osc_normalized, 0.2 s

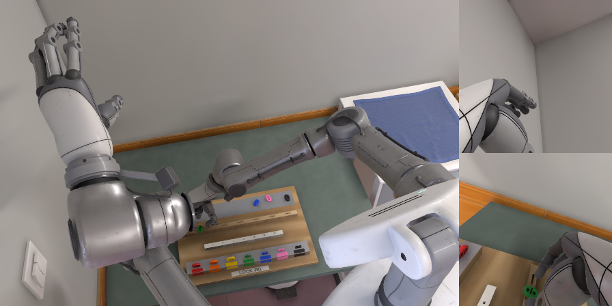R 657 -35 48, -22 18 -96, 66 75 -1, 17, tips 16 27 123, 18 74 124, 7 47 80, -11 44 71. L 503 147 852, 76 -62 -17, -35 -19 -92, 104, tips 9 10 133, 25 -112 135, 6 -113 135, -11 -113 131. Base. Camera -7 313 1235, 52 -39 -76, -66 -75 -8

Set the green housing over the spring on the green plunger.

[-0.004, 0.005, 0.003, 0.085, 0.058, -0.488, 0.66, 0.000, 0.000, 0.000, 0.000, 0.000, 0.000, 0.000, 0.000, 0.000, 0.000, 0.000, 0.000, 0.000, 0.000, 0.000, 0.000, 0.000, 0.000, -1.00, 0.000, 0.000, 0.000, 0.000, 0.000, 0.000, 0.000, 0.000, 0.000, 0.000, 0.000, 0.000, 0.000, 0.000, 0.000]
